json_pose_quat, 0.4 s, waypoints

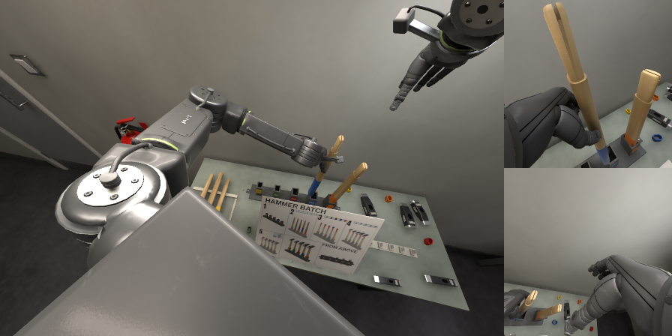R 569 6 627, 0 0 -100, 100 0 0, 81, tips 13 -10 103, 18 89 104, 3 90 105, -11 90 102, -24 88 86. L 560 60 320, 14 -45 -88, -93 -36 3, 17, tips 13 -19 104, 13 -59 106, 5 -38 53, -8 -36 47, -19 -35 43. Base. Head 39 55. Camera 112 46 834, 44 36 -82, 63 -78 0
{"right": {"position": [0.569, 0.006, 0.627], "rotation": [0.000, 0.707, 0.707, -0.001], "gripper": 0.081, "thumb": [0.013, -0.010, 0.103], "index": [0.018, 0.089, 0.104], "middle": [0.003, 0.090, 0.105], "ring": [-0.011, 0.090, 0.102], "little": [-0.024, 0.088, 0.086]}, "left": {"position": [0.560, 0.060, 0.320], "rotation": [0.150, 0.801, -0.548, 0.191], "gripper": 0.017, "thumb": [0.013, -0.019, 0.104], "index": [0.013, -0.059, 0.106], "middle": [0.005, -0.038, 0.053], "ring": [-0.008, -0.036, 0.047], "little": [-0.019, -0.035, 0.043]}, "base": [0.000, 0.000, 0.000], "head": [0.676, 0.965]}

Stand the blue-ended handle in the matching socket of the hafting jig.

{"left": {"position": [0.569, 0.033, 0.306], "rotation": [0.153, 0.794, -0.556, 0.193], "gripper": 0.002, "thumb": [0.014, -0.034, 0.101], "index": [0.015, -0.046, 0.102], "little": [-0.018, -0.036, 0.043]}}
